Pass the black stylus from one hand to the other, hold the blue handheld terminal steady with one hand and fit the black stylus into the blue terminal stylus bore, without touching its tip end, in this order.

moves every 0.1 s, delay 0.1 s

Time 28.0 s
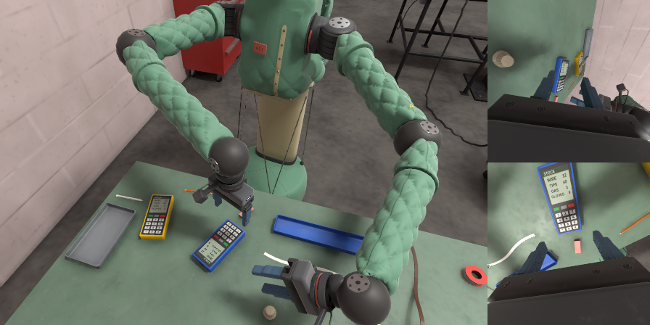C546 R489669362500600500424500564088e418599467 L506663315420548535462413532050e620635404

hold
hold
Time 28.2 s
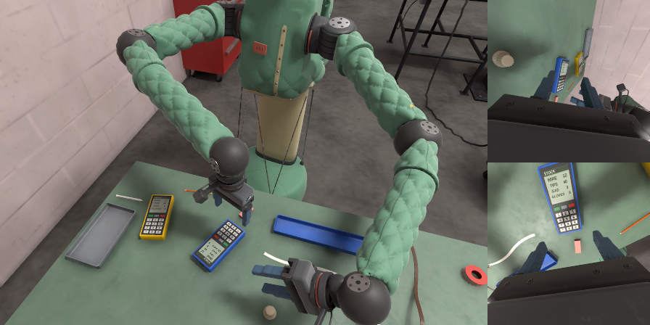C546 R490669362500600500424500564088e418599467 L506663315419548535462413532050e620635404

hold
hold
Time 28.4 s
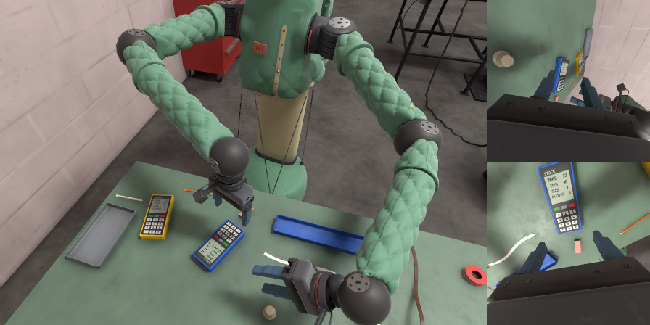C546 R489669362500600500424500564088e418599467 L506663315420548535462413532050e620635404

hold
hold
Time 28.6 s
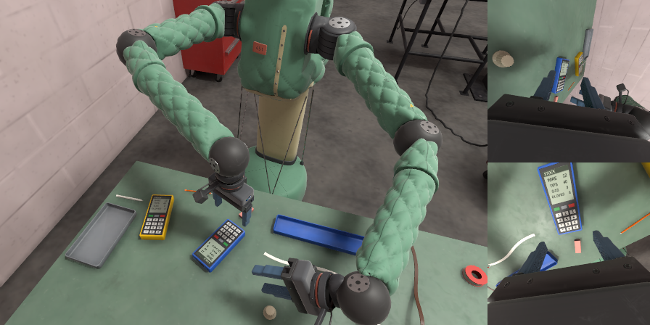C546 R489669362500600500424500564088e418599467 L506663315420548535462413532050e620635404

hold
hold
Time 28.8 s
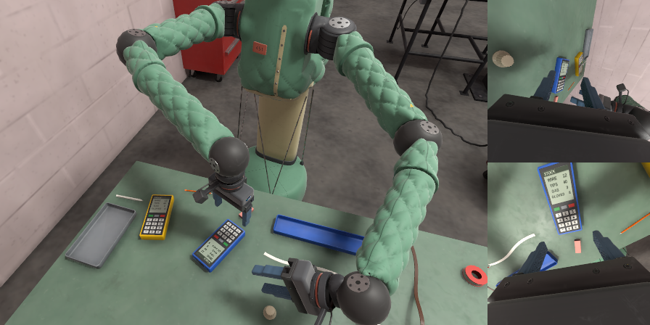C546 R489669362500600500424500564088e418599467 L506663315419548535462413532050e620635404

done
